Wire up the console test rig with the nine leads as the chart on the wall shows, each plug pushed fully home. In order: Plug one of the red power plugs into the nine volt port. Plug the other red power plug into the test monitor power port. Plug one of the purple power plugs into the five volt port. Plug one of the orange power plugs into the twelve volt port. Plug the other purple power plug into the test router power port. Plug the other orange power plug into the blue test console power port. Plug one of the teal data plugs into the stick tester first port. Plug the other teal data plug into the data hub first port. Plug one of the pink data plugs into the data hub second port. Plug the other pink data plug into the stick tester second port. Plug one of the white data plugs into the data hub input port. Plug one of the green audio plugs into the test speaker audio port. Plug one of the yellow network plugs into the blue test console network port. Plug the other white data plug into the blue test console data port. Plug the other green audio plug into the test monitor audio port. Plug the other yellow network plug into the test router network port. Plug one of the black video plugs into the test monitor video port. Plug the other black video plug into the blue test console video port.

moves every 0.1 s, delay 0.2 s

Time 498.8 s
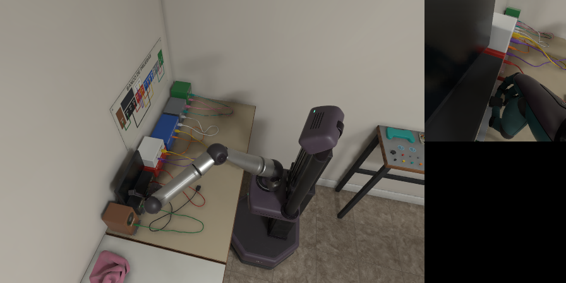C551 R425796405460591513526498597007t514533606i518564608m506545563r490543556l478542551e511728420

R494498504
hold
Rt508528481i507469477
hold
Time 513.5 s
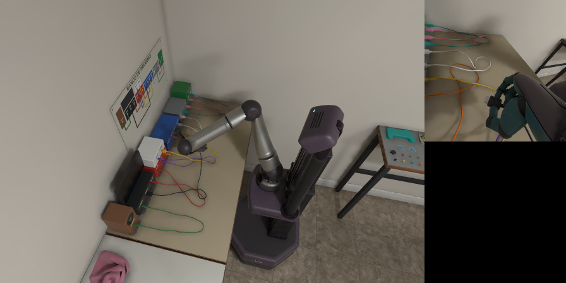C551 R481784473476593529577500564008t518531607i518562608m507545563r490543556l478542551e550703463

R469516517500475500500
R468516513500475501500
R466516511500475501500
R466515510500475501500
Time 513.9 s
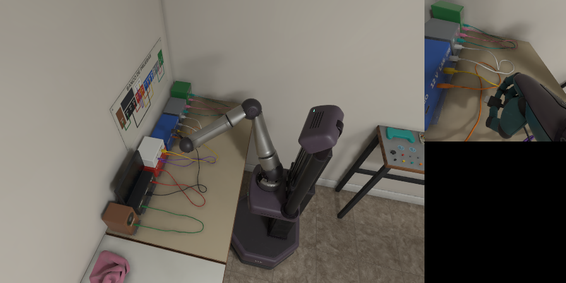C551 R472788480470593521556500583008t518531606i518562608m507545563r490543556l478542551e551704467

R465514510500475501500
R466512509499480501500e490515517
R469510508500486501500
R478506505
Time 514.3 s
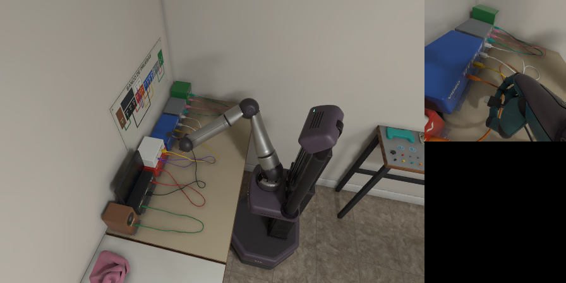C551 R460793483465593512531500595008t518531606i518562608m507545563r490543556l478542551e549707471

R488503503500497501500
Rt500503498i501494497
Rt500501499i501496498
Rm500500501r500499501l501499501
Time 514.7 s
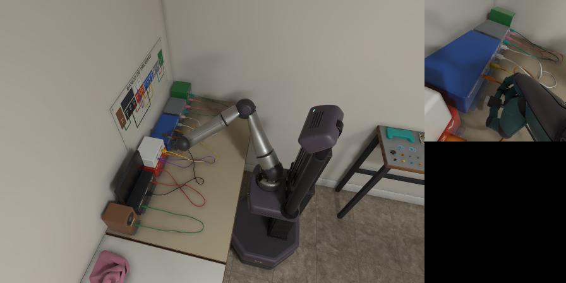C551 R453796484464593508523500597008t518531606i518562608m507545563r490543556l478542551e545711475

hold
Ri500495498m500500502
hold
R500498499
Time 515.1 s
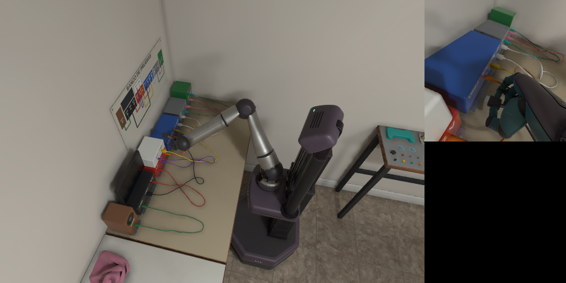C551 R453796484463593508523501597008t518531606i519562608m507545564r490542557l478541552e545712475

hold
hold
hold
hold
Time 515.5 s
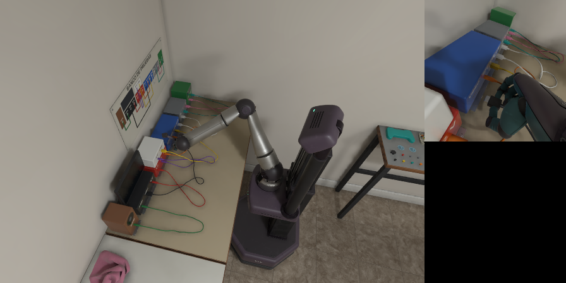C551 R453795484463593508523501597008t518530606i518562608m507545565r490542557l478541552e545712475

R496500501501498501500
R491500502503496503500
R487501503504495503500
R486501503504496503500
R488501503502497502500
R491500503
